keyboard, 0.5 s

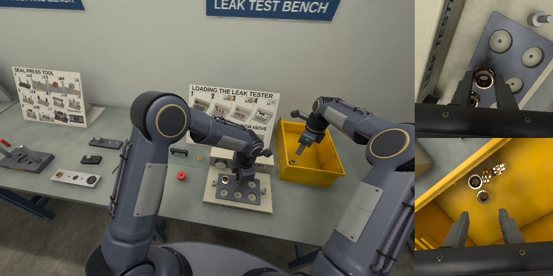R 407 587 477, 0 100 0, 66 0 75, 43. L 132 636 360, 0 100 0, 18 0 -98, 30. Base. Camera 702, 0 74 68, 100 0 0

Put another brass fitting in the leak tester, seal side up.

R> d1 f61 w1 L> a1 f6 x30
